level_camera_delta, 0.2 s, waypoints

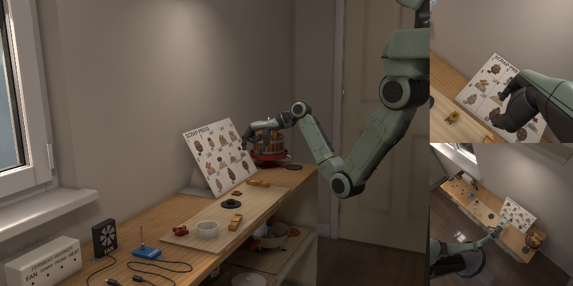R 137 425 1722, -38 92 10, -85 -39 35, 22, tips 20 27 148, 20 85 150, 8 52 90, -13 48 79. Camera 1408, -1 22 98, 100 4 0

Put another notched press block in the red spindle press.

R489516450485497502501t500500500i500500500m500500500r500500500
